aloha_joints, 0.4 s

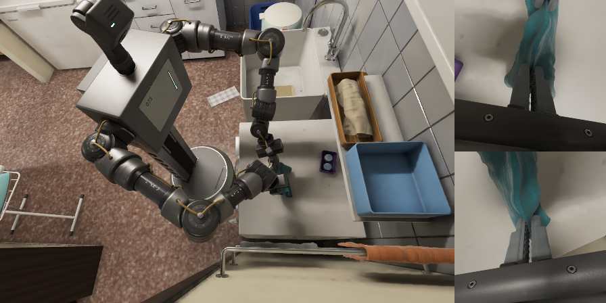R joints 86 19 -105 86 -56 -18 41, 630 -108 115, 36 15 -92, 85 36 39, 5. L joints 89 12 -119 98 -29 -33 -90, 590 -13 118, 52 -40 -75, -84 -37 -39, 4. Torso joints 845. Base. Camera 592 -356 1042, -24 33 -91, 93 34 -12
[1.550, 0.206, -2.084, 1.710, -0.502, -0.584, -1.569, 0.04, 1.504, 0.334, -1.829, 1.502, -0.985, -0.317, 0.708, 0.05, 0.845, 0.000, 0.000, 0.000]

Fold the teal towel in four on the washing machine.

[1.544, 0.179, -2.076, 1.778, -0.553, -0.669, -1.505, 0.05, 1.495, 0.396, -1.825, 1.639, -0.992, -0.390, 0.762, 0.05, 0.845, 0.000, 0.000, 0.001]
